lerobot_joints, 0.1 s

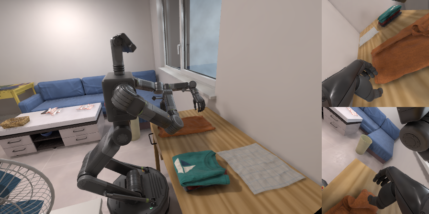R joints 52 -2 -69 98 52 -76 -6, 313 193 832, 0 -1 -100, 0 100 -1, 41, tips 15 19 124, 21 75 125, 4 75 125, -13 75 121, -28 77 109. L joints 67 22 -51 48 91 -78 -70, 603 142 827, 0 -5 -100, -9 99 -5, 39, tips 15 -20 124, 21 -74 125, 4 -74 125, -13 -75 122, -28 -76 110. Torso joints 262. Base. Camera 61 -916 1362, 19 90 -39, 97 -23 -7
{"right_j1.pos": 51.8, "right_j2.pos": -2.0, "right_j3.pos": -68.9, "right_j4.pos": 97.9, "right_j5.pos": 52.0, "right_j6.pos": -75.7, "right_j7.pos": -6.5, "right_grip.pos": 43, "right_thumb_x.pos": 15.2, "right_thumb_y.pos": 18.8, "right_thumb_z.pos": 124.3, "right_index_x.pos": 21.0, "right_index_y.pos": 75.0, "right_index_z.pos": 125.2, "right_middle_x.pos": 3.9, "right_middle_y.pos": 75.3, "right_middle_z.pos": 125.5, "right_ring_x.pos": -12.6, "right_ring_y.pos": 75.4, "right_ring_z.pos": 121.4, "right_little_x.pos": -27.9, "right_little_y.pos": 77.0, "right_little_z.pos": 109.3, "left_j1.pos": 67.5, "left_j2.pos": 21.9, "left_j3.pos": -51.3, "left_j4.pos": 48.5, "left_j5.pos": 90.9, "left_j6.pos": -78.1, "left_j7.pos": -70.4, "left_grip.pos": 41, "left_thumb_x.pos": 14.9, "left_thumb_y.pos": -19.8, "left_thumb_z.pos": 124.5, "left_index_x.pos": 21.0, "left_index_y.pos": -74.3, "left_index_z.pos": 125.1, "left_middle_x.pos": 4.1, "left_middle_y.pos": -73.7, "left_middle_z.pos": 124.9, "left_ring_x.pos": -12.6, "left_ring_y.pos": -74.7, "left_ring_z.pos": 121.9, "left_little_x.pos": -27.7, "left_little_y.pos": -76.4, "left_little_z.pos": 109.5, "t1.pos": 262.0, "forward.pos": 0.0, "left.pos": 0.0, "turn_left.pos": 0.0}

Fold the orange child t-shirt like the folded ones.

{"right_j1.pos": 52.3, "right_j2.pos": -1.9, "right_j3.pos": -69.8, "right_j4.pos": 97.2, "right_j5.pos": 52.4, "right_j6.pos": -74.5, "right_j7.pos": -6.7, "right_grip.pos": 43, "right_thumb_x.pos": 15.4, "right_thumb_y.pos": 18.5, "right_thumb_z.pos": 124.3, "right_index_x.pos": 21.0, "right_index_y.pos": 75.0, "right_index_z.pos": 125.1, "right_middle_x.pos": 4.0, "right_middle_y.pos": 75.6, "right_middle_z.pos": 125.4, "right_ring_x.pos": -12.5, "right_ring_y.pos": 75.4, "right_ring_z.pos": 121.3, "right_little_x.pos": -27.8, "right_little_y.pos": 77.2, "right_little_z.pos": 109.3, "left_j1.pos": 67.4, "left_j2.pos": 21.6, "left_j3.pos": -51.3, "left_j4.pos": 48.1, "left_j5.pos": 90.9, "left_j6.pos": -78.0, "left_j7.pos": -70.8, "left_grip.pos": 41, "left_thumb_x.pos": 15.1, "left_thumb_y.pos": -19.5, "left_thumb_z.pos": 124.5, "left_index_x.pos": 21.0, "left_index_y.pos": -74.4, "left_index_z.pos": 125.1, "left_middle_x.pos": 4.1, "left_middle_y.pos": -73.7, "left_middle_z.pos": 124.8, "left_ring_x.pos": -12.5, "left_ring_y.pos": -74.2, "left_ring_z.pos": 121.1, "left_little_x.pos": -27.6, "left_little_y.pos": -76.5, "left_little_z.pos": 109.5, "t1.pos": 262.4, "forward.pos": 0.1, "left.pos": 0.0, "turn_left.pos": 0.0}
